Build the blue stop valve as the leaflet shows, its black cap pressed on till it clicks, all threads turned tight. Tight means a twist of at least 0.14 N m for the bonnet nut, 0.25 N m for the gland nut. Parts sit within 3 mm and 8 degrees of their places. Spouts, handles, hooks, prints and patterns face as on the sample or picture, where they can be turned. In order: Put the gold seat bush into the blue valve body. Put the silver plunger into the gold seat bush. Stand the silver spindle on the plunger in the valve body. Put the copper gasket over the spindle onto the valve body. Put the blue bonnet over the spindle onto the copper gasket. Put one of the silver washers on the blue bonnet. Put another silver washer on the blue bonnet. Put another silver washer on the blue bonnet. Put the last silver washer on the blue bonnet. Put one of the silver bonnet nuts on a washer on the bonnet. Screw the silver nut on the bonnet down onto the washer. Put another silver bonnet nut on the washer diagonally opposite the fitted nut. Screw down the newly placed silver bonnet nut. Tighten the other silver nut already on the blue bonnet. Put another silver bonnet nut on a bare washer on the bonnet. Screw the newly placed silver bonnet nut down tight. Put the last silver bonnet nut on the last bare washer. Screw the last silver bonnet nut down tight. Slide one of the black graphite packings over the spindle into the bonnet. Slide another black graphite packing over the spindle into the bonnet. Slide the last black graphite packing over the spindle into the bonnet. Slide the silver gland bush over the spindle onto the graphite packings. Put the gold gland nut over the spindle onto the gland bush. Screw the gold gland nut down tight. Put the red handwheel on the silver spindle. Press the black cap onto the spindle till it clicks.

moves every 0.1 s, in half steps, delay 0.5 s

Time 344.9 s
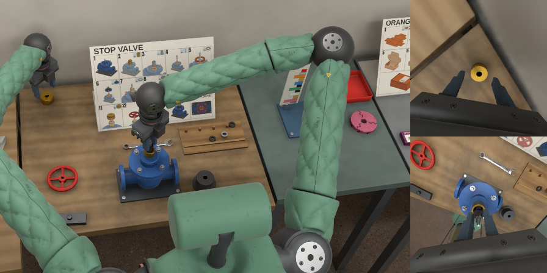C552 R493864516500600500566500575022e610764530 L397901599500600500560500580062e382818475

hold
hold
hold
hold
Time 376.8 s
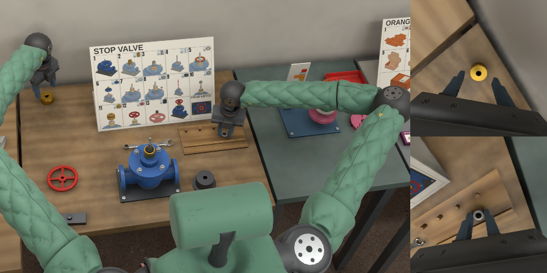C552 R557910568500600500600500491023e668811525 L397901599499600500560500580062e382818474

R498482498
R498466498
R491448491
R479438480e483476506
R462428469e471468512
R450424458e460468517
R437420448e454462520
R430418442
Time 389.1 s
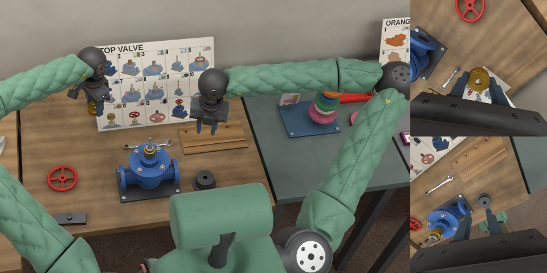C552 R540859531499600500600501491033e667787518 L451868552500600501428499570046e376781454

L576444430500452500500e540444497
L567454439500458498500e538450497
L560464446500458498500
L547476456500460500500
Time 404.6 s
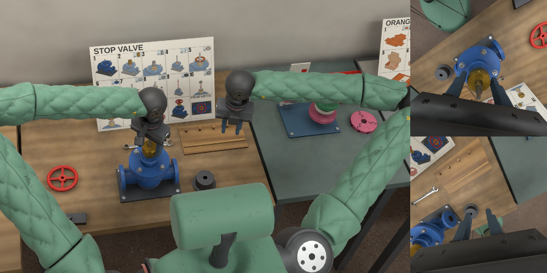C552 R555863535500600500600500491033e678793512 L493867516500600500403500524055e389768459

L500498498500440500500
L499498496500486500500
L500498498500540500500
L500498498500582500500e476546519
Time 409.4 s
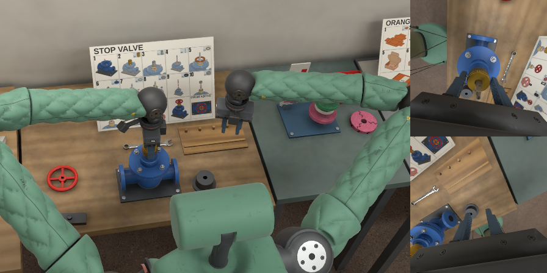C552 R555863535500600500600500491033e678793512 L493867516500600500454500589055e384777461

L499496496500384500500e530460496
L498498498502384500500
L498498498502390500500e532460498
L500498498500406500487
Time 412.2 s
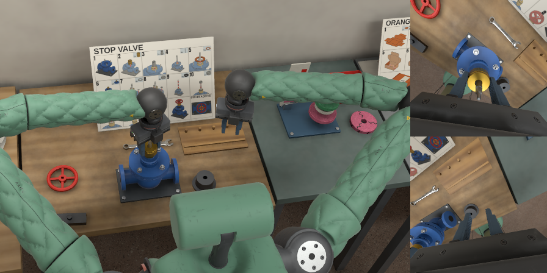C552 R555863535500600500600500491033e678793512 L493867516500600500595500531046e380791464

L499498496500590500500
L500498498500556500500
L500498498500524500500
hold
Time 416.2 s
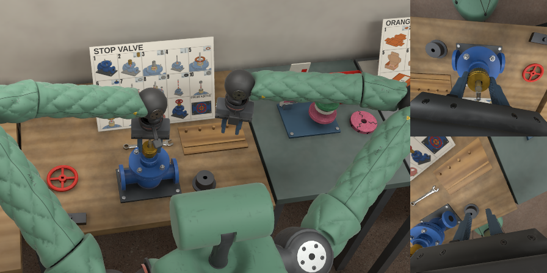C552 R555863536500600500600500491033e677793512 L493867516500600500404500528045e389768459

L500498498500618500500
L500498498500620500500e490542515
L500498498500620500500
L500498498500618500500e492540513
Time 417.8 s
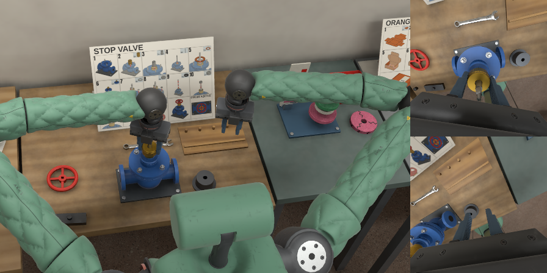C552 R555863536500600500600500491033e678793512 L493868516500600500591500459045e378797465

hold
L498498496500460500510
L498498498500420500509e508488503
L500496498500394500500
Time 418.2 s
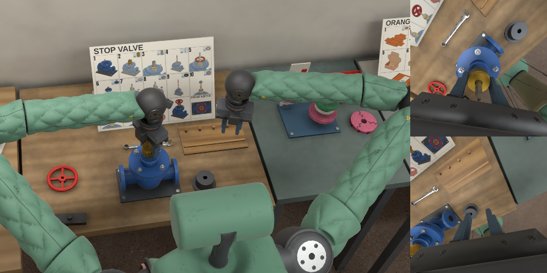C552 R555863535500600500600500491033e678793512 L493868516500600500565500424045e378800466

L500496498500386500500e508478501
L499498496500384500500
L498498498500382500500e508476499
L498498498500386500500
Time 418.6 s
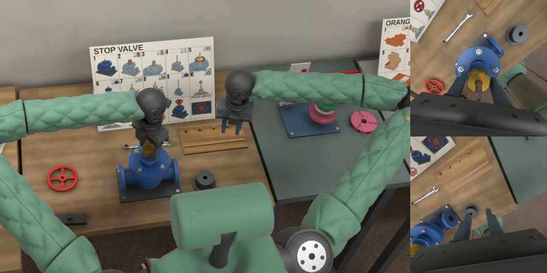C552 R555863535500600500600500491033e678793512 L492868516500600500582500443054e378798465

L498496498500384500500e510476499
L499496496500382500500
L499496496500384500500e510474499
L500498498502384500500
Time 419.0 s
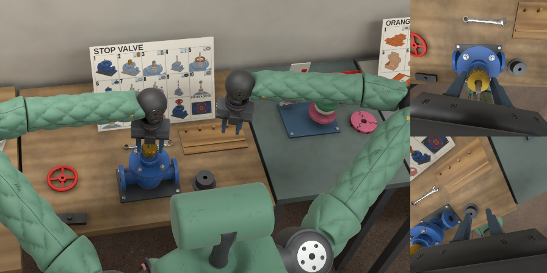C552 R555863535500600500600500491033e678793512 L493868516500600500598500522054e379793465

L498498498502384500500e512472498
L498498498500384500500
L499496496500384500500e514470498
L499498496500386500500
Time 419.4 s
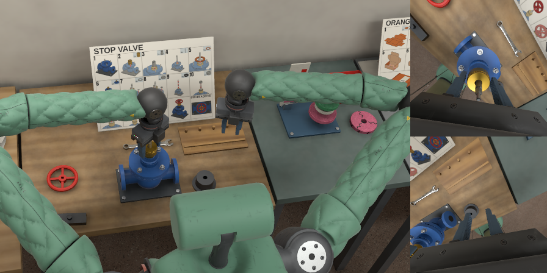C552 R555863536500600500600500491033e678793512 L493868516500600500541500591054e381787463

L500496498502384500500e518466498
L498496498502384500500
L498496496500386500500e520464497
L499498496500386498487
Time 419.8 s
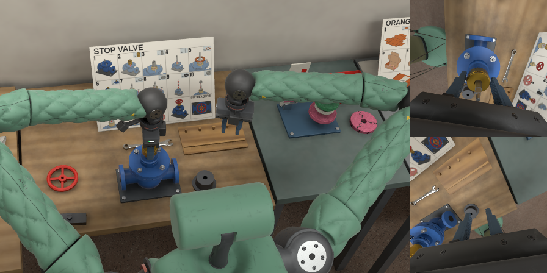C552 R555863535500600500600500491033e678793512 L493868516500600500470500596054e384780462

L500496498500394500500e524466499
L500498498500410500500
L500498498500446500500
L498498498500480500500
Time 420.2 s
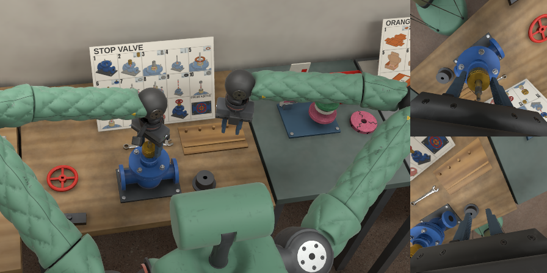C552 R555863535500600500600500491033e678793512 L492868516500600500406500534054e387771460

L498498498500496500493
hold
hold
L500498498500540500504
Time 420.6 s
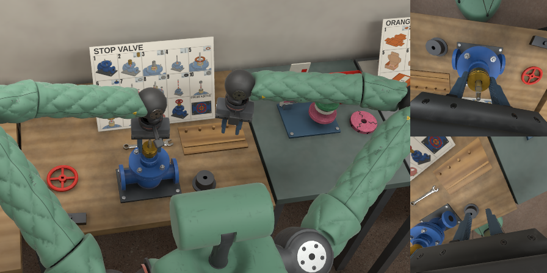C552 R555863535500600500600500491033e677793512 L493868516500600500402500482046e390765459

L500498498500580500500e488534516
L500498498502606500500
L500498498502614500490
L500498498500620500500e482552516
L500498498500622500500
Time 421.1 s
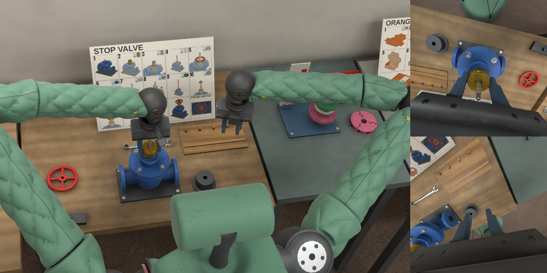C552 R555863535500600500600500491033e677793512 L493868516500600500400500491046e390766459

L500498498500614500500e486544514
L498498498500598500500
L498498498500560500500
L498498498500530500500
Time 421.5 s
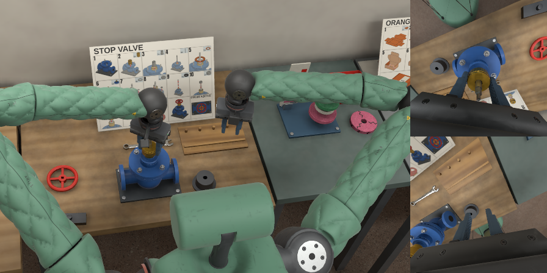C552 R555863536500600500600500491033e678793512 L493868516500600500423500563046e386774461

L500498498500530500500e499512508
L500498498500544500500
L500498498500554500500
L498498498500558500500
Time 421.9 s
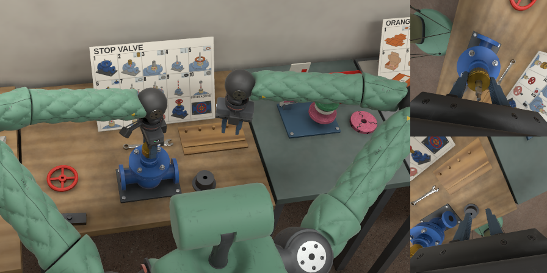C552 R555863535500600500600500491033e678793512 L493868516500600500476500597046e383781462

L498498498500558500500e495522509
L498498498500556500500
L498498498500556500500
L498498498500556500500e497522508
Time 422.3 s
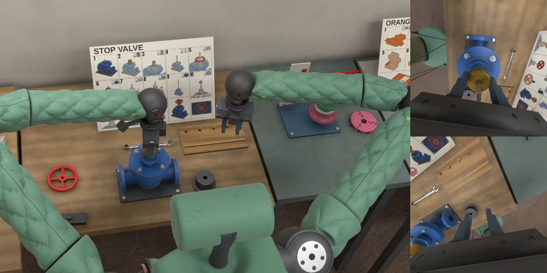C552 R555863535500600500600500491033e678793512 L493868516500600500501500600046e382783463

L498498498500558500500
L498498498500556500500
L498498498500556500500e499522508
L498498498500556500500
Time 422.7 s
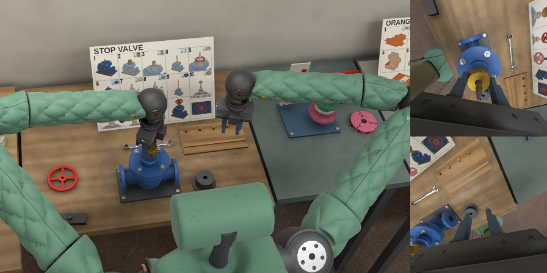C552 R555863535500600500600500491033e678793512 L493868516500600500541500591046e381787463

L500498498500558500500
L498498498500558500500e499520508
L498498498500558500500
L499498496500498500500
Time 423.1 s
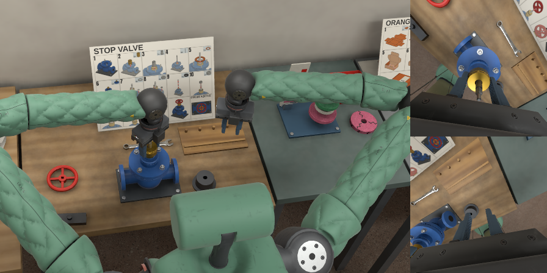C552 R555863535500600500600500491033e678793512 L493868516500600500574500567046e380790464

hold
hold
hold
hold
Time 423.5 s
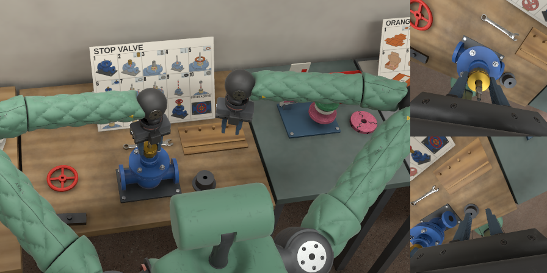C552 R555863536500600500600500491033e678793512 L492868516500600500594500533046e379793464

L499498496500516500500
L499498496500534500500
L499498496500542500500e499514506
L499498496500538500500
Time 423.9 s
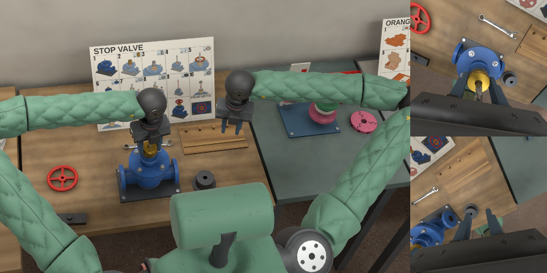C552 R555863536500600500600500491033e678793512 L492868516500600500593500538045e379792464

L499498496500526500500
hold
hold
hold
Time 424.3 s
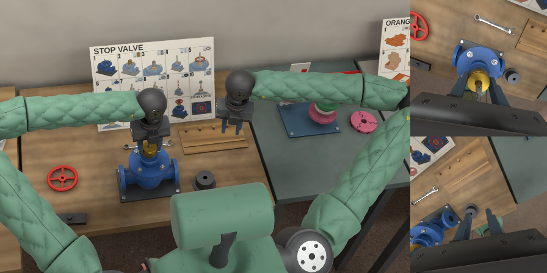C552 R555863535500600500600500491033e678793512 L492868516500600500598500521045e379794465

hold
L499498496500504500513
hold
hold
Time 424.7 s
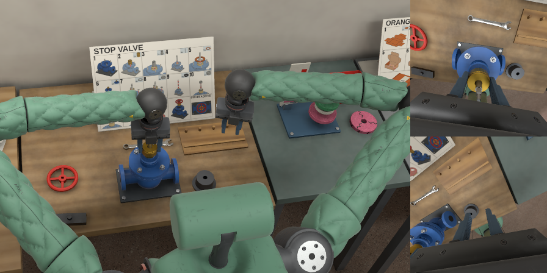C552 R555863535500600500600500491033e678793512 L493868516500600500599500512045e379794465

hold
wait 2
L498476496
L498452496
L499432496e503474492
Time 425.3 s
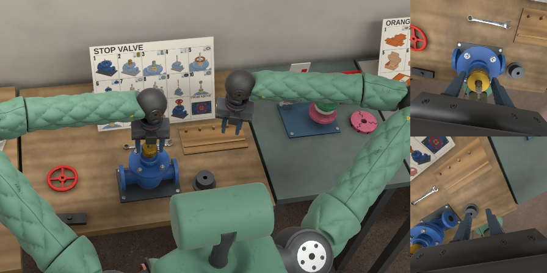C552 R555863535500600500600500491033e678793512 L493868516500600500599500511058e379794465

L498426498e505470489
L487434506e498478486
L472452516e490494485
L453486526e480514484
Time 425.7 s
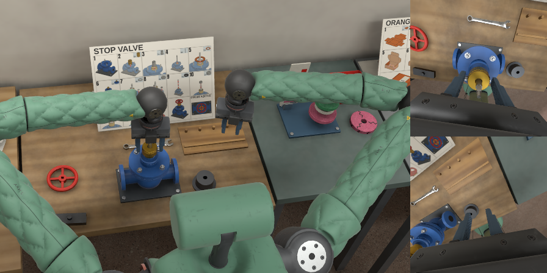C552 R555863536500600500600500491033e678793512 L492862516500600500599500510058e379793464

L434516537500500500540e472532483
L417542547500500500540e467546482
L406554550500500500540e463552479
L397566546500500500537e460556473
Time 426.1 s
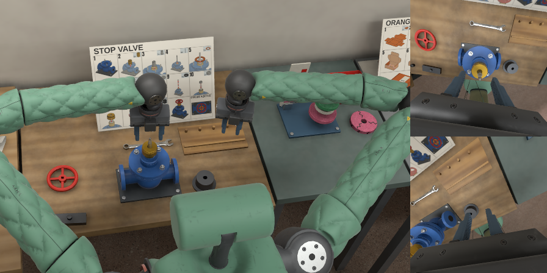C552 R555863535500600500600500491033e678793512 L490851518500600500599500510058e378787460

L391570534e457556465
L386574511e451556450
L386574489e447552436
L385576464
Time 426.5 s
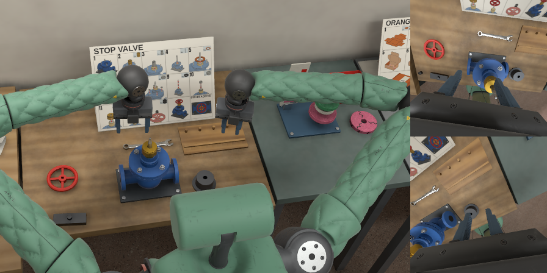C552 R555863536500600500600500491033e678793512 L471860528500600500599500510098e371794455

L395570449
L402570440
L412566441e461542420
L429562451e471532435
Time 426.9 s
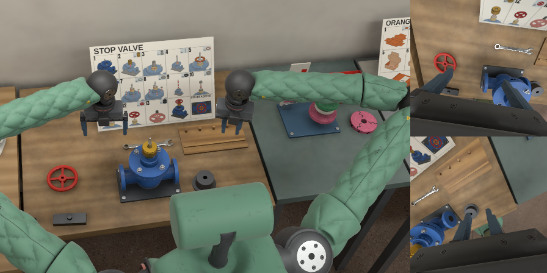C552 R555863536500600500600500491033e678793512 L451874530500600499599500510110e361805443

L447556462
L469550476
L487538490
L498524496
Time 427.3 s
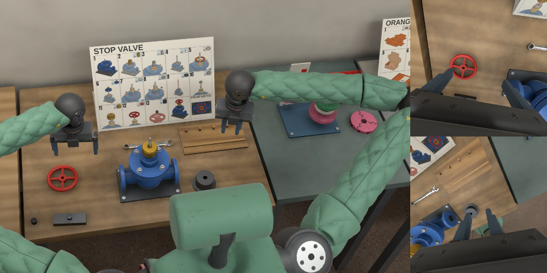C552 R554863535500600500600500491033e678793512 L431889520500600500600500510110e350815424

hold
hold
hold
hold
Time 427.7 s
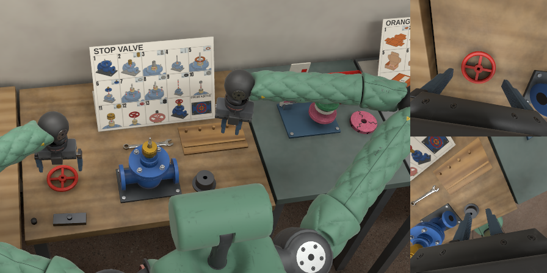C552 R554863535500600500600500491033e678793512 L423900514500600500600500510110e347820416

hold
L504496499
hold
hold
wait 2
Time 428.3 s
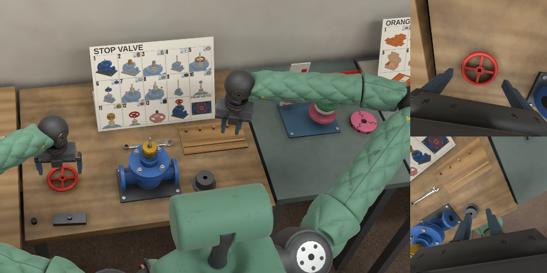C552 R554863535500600500600500491033e678793512 L423901514500600500599500510110e347820416

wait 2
L502514500
L502530502
L500542502
L500542502
L500536500e504510518
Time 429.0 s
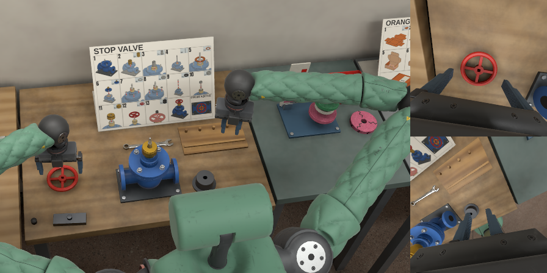C552 R554863535500600500600500491033e678793512 L423901514500600500599500510110e347820416

L502526498
L502512498
L502504498
hold
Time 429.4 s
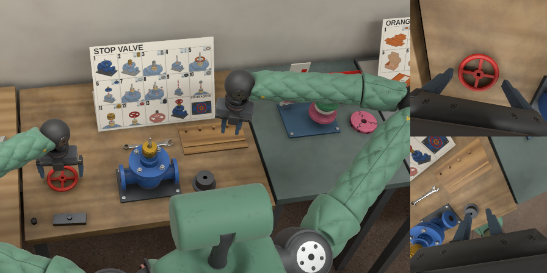C552 R554863535500600500600500491033e678793512 L423910515500600500599500510110e347824418

hold
L500496498500500500460
L500496498500500500460
L500498498500500500460
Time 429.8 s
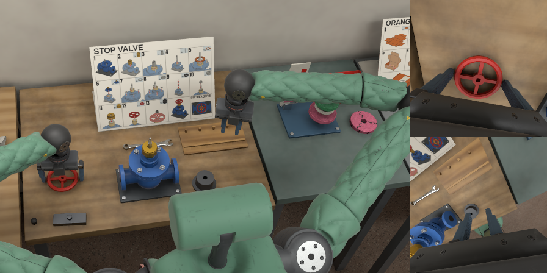C552 R554863535500600500600500491033e678793512 L423913515500600500599500510110e348824419

L502498498500500500460
L502498498500500500490
L502498498500500500490
L500498498500500500490
hold
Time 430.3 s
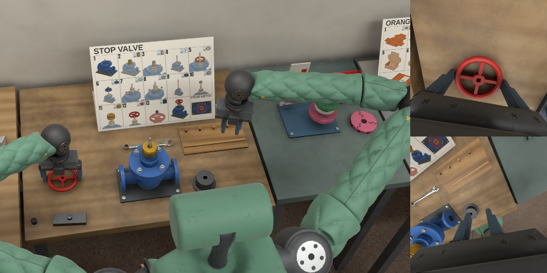C552 R554863535500600500600500491033e678793512 L423912515500600500599500510099e348824419

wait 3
L502498500
L502494500
L502480500
L502458498
L504430498
L510408499e504468503
L522394497e507460509
L534388498e510456517
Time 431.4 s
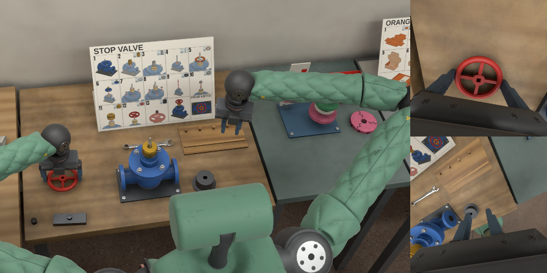C552 R554863535500600500600500491033e678793512 L423911515500600500599500510099e348824419

L550384500500498502500e516452530
L564388500500496502500e522452544
L583396499500496500500e527454555
L595404500500496498500e534450564
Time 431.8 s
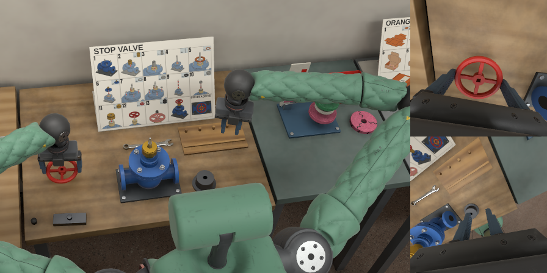C552 R554863535500600500600500491033e678793512 L426892515500600500599500510099e348818417

L605414499500494500500e544446575
L609418500500494500500e548446578
L613420500500494500500e555446582
L611422500e558446577
